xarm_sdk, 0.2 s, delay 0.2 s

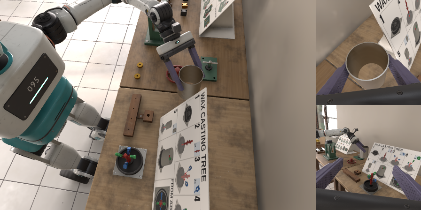R 247 -292 295, 59 80 -7, 80 -59 -7, 128. L 598 236 176, 58 -47 -66, -63 -77 0, 88. Base. Camera 629 -199 794, -17 43 -88, 95 30 -4
right.set_servo_cartesian([246.7, -291.7, 294.9, -135.7, -84.4, 9.4])
right.set_gripper_position(850)
left.set_servo_cartesian([597.5, 236.4, 176.2, -179.6, -48.6, -39.7])
left.set_gripper_position(585)
base.move(0.0, 0.0, 0.0)

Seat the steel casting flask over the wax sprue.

right.set_servo_cartesian([246.5, -291.9, 294.8, -135.8, -84.4, 9.4])
left.set_servo_cartesian([519.7, 205.8, 208.1, -179.9, -48.7, -39.9])
left.set_gripper_position(518)
base.move(0.1, 0.0, 0.0)
